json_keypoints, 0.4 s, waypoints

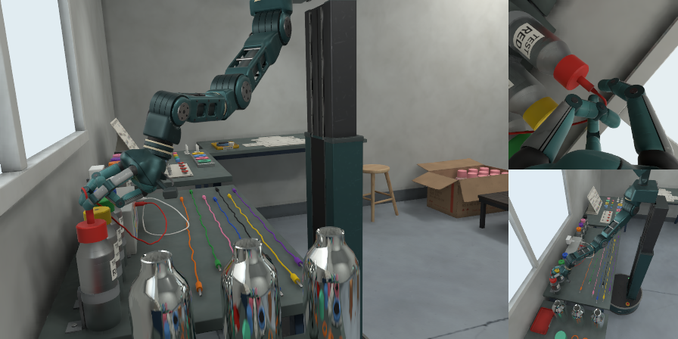R 605 475 242, 84 29 -46, 43 15 89, 27, tips 0 30 107, 15 9 152, -16 9 152. Base. Camera 497 1277 447, -25 -95 -20, -96 26 -5
{"arm": {"points": [503.8, 439.9, 296.6, 594.5, 471.2, 220.7, 614.8, 478.4, 262.6], "thumb": [0.0, 29.5, 106.6], "index": [15.3, 8.8, 152.1], "middle": [-15.9, 9.2, 152.4]}, "base": [0.0, 0.0, 0.000]}

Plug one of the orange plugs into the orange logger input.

{"arm": {"points": [462.2, 424.2, 304.4, 548.9, 459.0, 225.5, 572.4, 460.9, 266.1], "thumb": [0.0, 29.4, 106.1], "index": [15.1, 8.9, 152.2], "middle": [-15.8, 9.1, 152.1]}, "base": [0.0, 0.0, 0.001]}
